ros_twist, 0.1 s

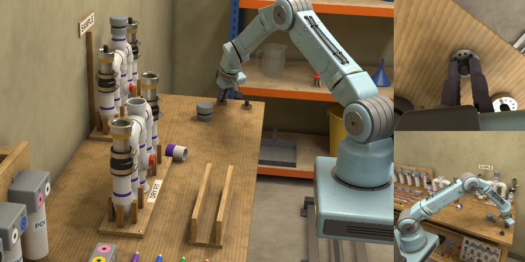R 506 -512 31, 25 -24 -94, -70 -72 0, 12. Base. Camera 317 1651 903, 11 -90 -42, -99 -14 3

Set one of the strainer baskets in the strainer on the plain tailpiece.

twist: {linear: {x: 0.000, y: 0.000, z: 0.091}, angular: {x: 0.00, y: 0.00, z: 0.00}}
gripper: {position: 0.000}
cmd_vel: {linear: {x: 0.000, y: 0.000}, angular: {z: 0.00}}
